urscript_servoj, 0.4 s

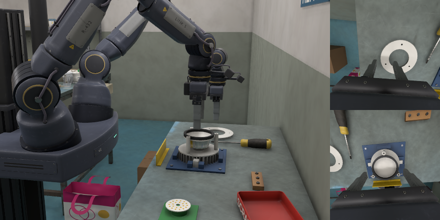R joints -32 46 0 89 -20 57 44, 457 22 128, 0 0 -100, 0 -100 0, 105. L joints 22 38 10 91 -33 51 6, 499 341 62, 1 0 -100, -1 -100 0, 47. Torso joints 505. Base. Camera 543 -1013 415, -17 95 -24, 98 18 0
servoj([-0.5526, 0.8001, -0.0041, 1.5570, -0.3513, 0.9979, 0.7763]) # right
rq_move(12) # right
servoj([0.3902, 0.6594, 0.1761, 1.5820, -0.5828, 0.8911, 0.1023]) # left
rq_move(146) # left
set_torso([0.505])
set_base([0.000, 0.000, 0.0000])

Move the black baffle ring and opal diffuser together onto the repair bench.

servoj([-0.5467, 0.8225, -0.0097, 1.5676, -0.3569, 0.9638, 0.7794]) # right
servoj([0.3886, 0.6614, 0.1761, 1.5793, -0.5827, 0.8923, 0.1031]) # left
set_base([0.000, 0.000, 0.0001])
